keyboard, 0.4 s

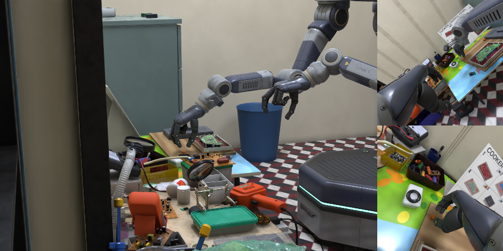R -25 530 2006, -10 99 -2, -97 -10 -23, 17, tips 15 31 124, 23 63 125, 7 63 125, -10 40 66, -22 39 59. L 278 395 1870, -31 95 0, 95 31 2, 57, tips 15 -10 124, 23 -83 125, 6 -83 125, -10 -41 66, -21 -39 59. Base. Camera 903, 0 23 97, 100 2 0

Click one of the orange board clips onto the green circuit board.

R> f21
